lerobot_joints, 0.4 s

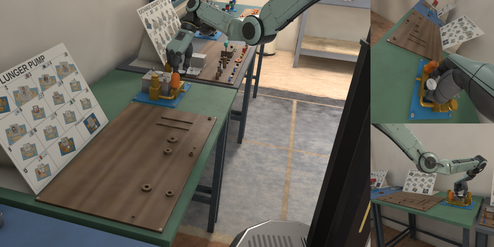R joints 53 36 60 35 -105 -101, 503 -382 887, -2 -2 -100, 58 82 -3, 19, tips 19 30 148, 20 81 150, 8 54 76, -13 51 67. Torso joints 710. Base. Camera 496 1088 1458, -1 -88 -48, -100 -1 6
{"j1.pos": 52.7, "j2.pos": 36.3, "j3.pos": 60.1, "j4.pos": 34.9, "j5.pos": -105.4, "j6.pos": -100.7, "grip.pos": 16, "thumb_x.pos": 19.3, "thumb_y.pos": 29.6, "thumb_z.pos": 148.3, "index_x.pos": 20.1, "index_y.pos": 80.7, "index_z.pos": 149.6, "middle_x.pos": 8.0, "middle_y.pos": 54.5, "middle_z.pos": 75.9, "ring_x.pos": -13.5, "ring_y.pos": 51.2, "ring_z.pos": 67.1, "t1.pos": 710.2, "forward.pos": 0.0, "left.pos": 0.0, "turn_left.pos": 0.0}

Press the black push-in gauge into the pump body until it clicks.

{"j1.pos": 52.7, "j2.pos": 36.3, "j3.pos": 59.6, "j4.pos": 34.8, "j5.pos": -105.0, "j6.pos": -101.0, "grip.pos": 3, "thumb_x.pos": 22.3, "thumb_y.pos": 60.2, "thumb_z.pos": 138.2, "index_x.pos": 25.1, "index_y.pos": 50.1, "index_z.pos": 138.7, "middle_x.pos": 8.0, "middle_y.pos": 53.7, "middle_z.pos": 76.5, "ring_x.pos": -13.5, "ring_y.pos": 51.3, "ring_z.pos": 67.0, "t1.pos": 710.2, "forward.pos": 0.0, "left.pos": 0.0, "turn_left.pos": 0.0}
